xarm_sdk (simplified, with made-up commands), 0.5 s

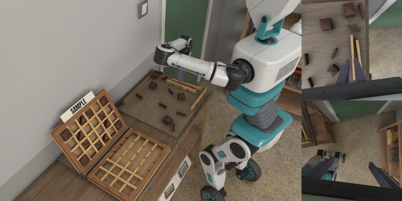R 297 -326 317, 0 0 -100, 0 -100 0, 128. L 437 140 75, 0 0 -100, 40 -92 0, 16. Base. Camera -425 1073 1070, 57 -46 -68, -63 -78 0
right.set_servo_cartesian([297.0, -326.4, 316.8, 179.9, -0.1, -0.1])
right.set_gripper_position(850)
left.set_servo_cartesian([436.7, 140.2, 75.4, -179.7, 0.1, 23.3])
left.set_gripper_position(106)
base.move(0.0, 0.0, 0.0)

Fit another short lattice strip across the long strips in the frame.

right.set_servo_cartesian([296.9, -326.2, 316.8, 180.0, 0.0, -0.1])
left.set_servo_cartesian([449.0, 109.3, 63.5, -180.2, -0.1, 23.3])
